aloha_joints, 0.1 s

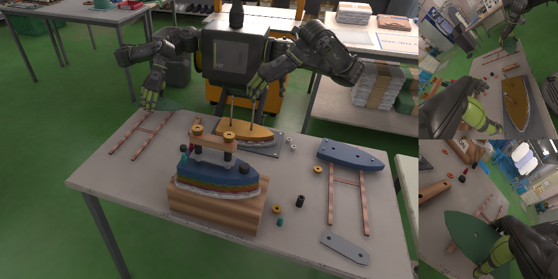R joints 65 61 -51 141 56 -101 59, 391 -231 60, 3 -14 -99, 100 7 2, 96, tips 14 -10 124, 21 103 125, 4 102 125, -12 102 122, -28 98 105. L joints 96 55 -59 93 113 -92 -18, 447 223 222, -5 -2 -100, -41 91 0, 86, tips 15 4 124, 21 -97 126, 4 -97 125, -13 -97 122, -28 -98 106. Torso joints 234. Base. Camera 1231 305 667, -72 -26 -64, -34 94 0
[1.682, 0.956, -1.033, 1.618, 1.979, -1.606, -0.313, 0.90, 0.015, 0.004, 0.124, 0.021, -0.097, 0.126, 0.004, -0.097, 0.125, -0.013, -0.097, 0.122, -0.028, -0.098, 0.106, 1.132, 1.060, -0.886, 2.454, 0.976, -1.767, 1.024, 1.00, 0.014, -0.010, 0.124, 0.021, 0.103, 0.125, 0.004, 0.102, 0.125, -0.012, 0.102, 0.122, -0.028, 0.098, 0.105, 0.234, 0.000, 0.000, 0.000]

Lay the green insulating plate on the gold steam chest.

[1.681, 0.957, -1.033, 1.619, 1.978, -1.605, -0.314, 0.90, 0.015, 0.004, 0.124, 0.021, -0.097, 0.126, 0.004, -0.097, 0.125, -0.013, -0.098, 0.122, -0.028, -0.098, 0.106, 1.219, 1.032, -0.848, 2.430, 1.069, -1.832, 1.014, 0.86, 0.014, -0.001, 0.126, 0.021, 0.099, 0.126, 0.004, 0.101, 0.126, -0.012, 0.100, 0.122, -0.028, 0.098, 0.106, 0.235, 0.000, 0.000, 0.000]
